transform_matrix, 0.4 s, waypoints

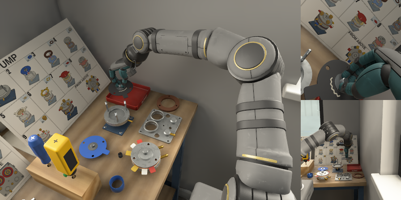R 519 -311 118, 0 1 -100, 100 -6 0, 6, tips 13 30 105, 20 49 105, 5 48 105. Base. Camera 143 204 638, 33 -64 -69, -90 -43 -3
matrix: 0.056 0.998 -0.004 0.519 0.998 -0.056 0.014 -0.311 0.013 -0.004 -1.000 0.118; gripper: 0.006; thumb: 0.013 0.030 0.105; index: 0.020 0.049 0.105; middle: 0.005 0.048 0.105
base: 0.000 0.000 0.000

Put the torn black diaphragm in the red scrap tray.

matrix: 0.168 0.986 -0.002 0.537 0.986 -0.168 0.005 -0.377 0.005 -0.003 -1.000 0.078; gripper: 0.000; thumb: 0.014 0.038 0.102; index: 0.019 0.046 0.104; middle: 0.005 0.044 0.103
